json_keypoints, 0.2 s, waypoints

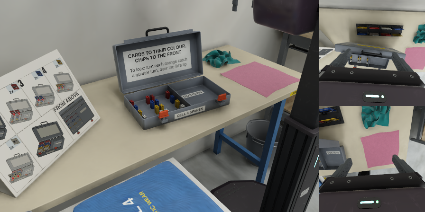R 417 -153 328, 0 0 -100, 0 -100 0, 110. L 553 271 400, 0 0 -100, 0 -100 0, 110. Base. Camera -532 871 638, 73 -44 -53, -52 -86 0
{"right": {"points": [417.5, -153.2, 448.2, 417.1, -88.4, 328.2, 417.1, -218.4, 328.3]}, "left": {"points": [552.8, 270.6, 519.5, 552.5, 205.5, 399.6, 552.6, 335.5, 399.5]}, "base": [0.0, 0.0, 0.000]}

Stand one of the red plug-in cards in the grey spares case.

{"right": {"points": [416.7, -153.3, 448.7, 416.6, -88.3, 328.6, 416.5, -218.3, 328.7]}, "left": {"points": [552.9, 270.6, 515.9, 550.3, 207.5, 396.0, 554.8, 333.4, 395.9]}, "base": [-0.2, 0.0, 0.000]}
